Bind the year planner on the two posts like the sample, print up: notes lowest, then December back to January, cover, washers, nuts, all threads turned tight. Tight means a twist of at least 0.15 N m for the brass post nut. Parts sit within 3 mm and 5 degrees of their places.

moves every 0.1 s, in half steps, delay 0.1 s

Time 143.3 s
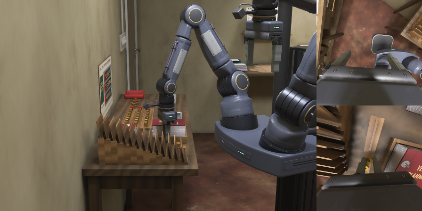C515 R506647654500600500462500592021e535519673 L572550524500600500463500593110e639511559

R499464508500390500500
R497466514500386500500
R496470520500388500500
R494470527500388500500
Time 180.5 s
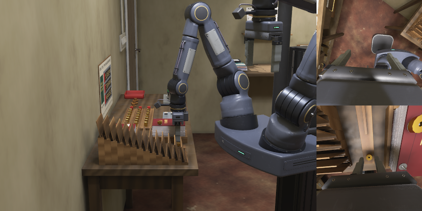C515 R518649653500600500502500600033e540516667 L572550524500600500463500593110e639511559

R502520502
R502522502
R502518500
R502516500
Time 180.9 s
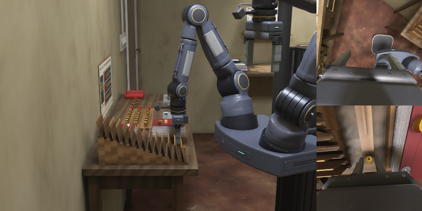C515 R518652653500600500502500600033e536518665 L572550524500600500463500593110e639511559

R502514500500500502467
R502508502
hold
hold
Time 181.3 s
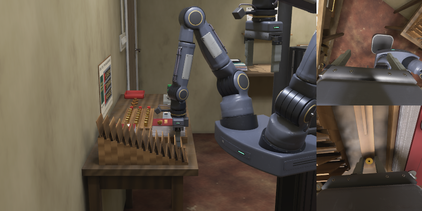C515 R518655653499600500502500600025e533520662 L572550524500600500463500593110e639511559

hold
hold
R500496500500498500500
R500482502500488500500
R502466502500472500500
